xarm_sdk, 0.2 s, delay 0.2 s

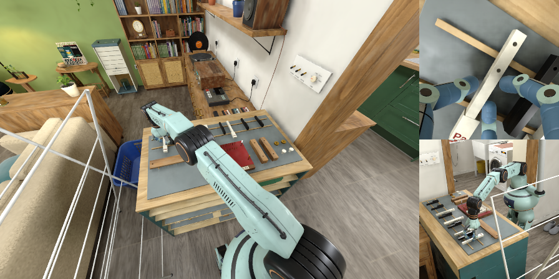R 663 321 36, 14 -1 -99, 1 -100 1, 27, tips 0 -22 147, 19 11 147, -19 11 146. Base. Head -14 49. Camera 44 191 687, 64 -16 -75, -25 -97 0
arm.set_servo_cartesian([663.4, 320.9, 35.9, 179.4, -8.0, 0.6])
arm.set_gripper_position(164)
arm.move_thumb(0.0, -21.9, 146.6)
arm.move_index(18.6, 11.2, 146.5)
arm.move_middle(-18.7, 10.7, 146.2)
base.move(0.0, 0.0, 0.0)
head.move(-14.3, 48.8)

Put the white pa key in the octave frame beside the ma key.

arm.set_servo_cartesian([663.1, 320.1, 33.3, 179.5, -8.1, 0.6])
arm.set_gripper_position(140)
arm.move_thumb(0.0, -17.9, 146.7)
arm.move_index(15.7, 9.2, 146.5)
arm.move_middle(-16.7, 9.7, 146.2)
base.move(-0.2, 0.0, 0.0)
